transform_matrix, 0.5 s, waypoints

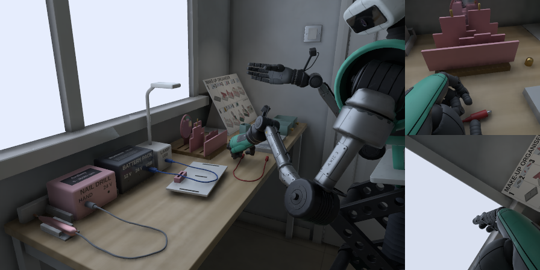R 534 -78 344, 48 86 17, 87 -48 1, 96, tips 15 -12 123, 21 106 124, 4 106 125, -13 107 122, -28 104 102. L 529 26 17, 18 -52 -84, -94 -35 1, 14, tips 17 -26 107, 18 -67 108, 6 -43 74, -10 -40 66, -21 -39 59. Base. Camera -33 933 417, 62 -73 -29, -77 -64 -1
right matrix: -0.090 0.875 0.476 0.534 -0.146 -0.485 0.862 -0.078 0.985 0.008 0.171 0.344; gripper: 0.096; thumb: 0.015 -0.012 0.123; index: 0.021 0.106 0.124; middle: 0.004 0.106 0.125; ring: -0.013 0.107 0.122; little: -0.028 0.104 0.102
left matrix: 0.301 -0.936 0.185 0.529 -0.781 -0.353 -0.515 0.026 0.547 0.011 -0.837 0.017; gripper: 0.014; thumb: 0.017 -0.026 0.107; index: 0.018 -0.067 0.108; middle: 0.006 -0.043 0.074; ring: -0.010 -0.040 0.066; little: -0.021 -0.039 0.059
base: 0.000 0.000 0.000

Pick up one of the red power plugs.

right matrix: -0.091 0.875 0.476 0.534 -0.146 -0.484 0.863 -0.078 0.985 0.009 0.172 0.344
left matrix: 0.312 -0.932 0.182 0.530 -0.788 -0.361 -0.498 0.019 0.530 0.012 -0.848 -0.001; thumb: 0.017 -0.027 0.106; index: 0.017 -0.068 0.108; middle: 0.007 -0.043 0.074; little: -0.021 -0.039 0.060
